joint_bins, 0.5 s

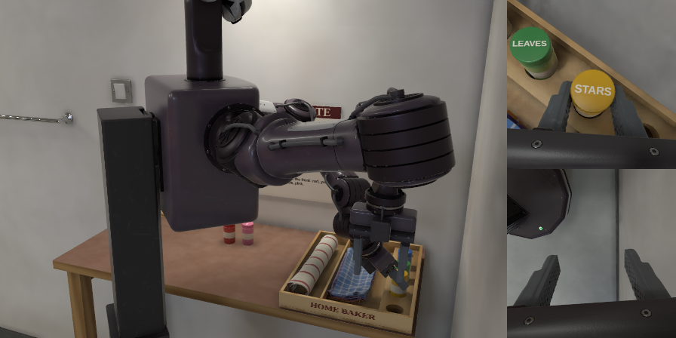R joints 142 73 -134 144 -83 14 107, 302 -270 241, -1 0 -100, 75 -66 -1, 66. L joints 82 7 -117 91 -48 -47 -23, 524 -48 64, 64 -10 -76, -15 -99 0, 37. Torso joints 830. Base. Camera -194 -948 672, 33 90 -28, 94 -35 0

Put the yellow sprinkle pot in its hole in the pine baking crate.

128 128 128 128 128 128 128 152 126 126 125 125 133 128 126 80 128 128 128 128
